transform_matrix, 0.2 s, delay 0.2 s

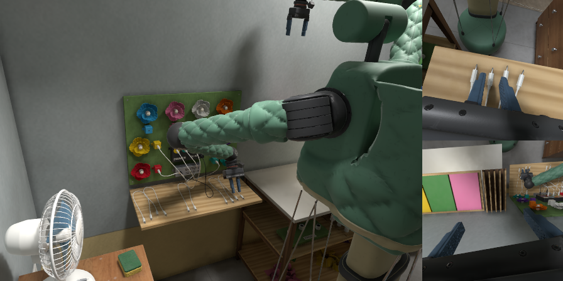R 660 -338 883, 0 0 -100, 0 100 0, 110. L 612 7 52, -54 12 -83, 21 98 0, 26. Base. Camera -402 910 906, 76 -53 -38, -56 -83 5
right matrix: -1.000 0.001 -0.002 0.660 0.001 1.000 0.001 -0.338 0.002 0.001 -1.000 0.883; gripper: 0.110
left matrix: -0.813 0.212 -0.543 0.612 0.176 0.977 0.118 0.007 0.555 0.001 -0.832 0.052; gripper: 0.026
base: 0.000 0.000 0.000

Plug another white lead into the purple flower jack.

right matrix: -1.000 0.001 -0.001 0.660 0.001 1.000 0.000 -0.338 0.001 0.000 -1.000 0.883
left matrix: -0.814 0.203 -0.545 0.612 0.168 0.979 0.114 0.006 0.556 0.001 -0.831 0.049
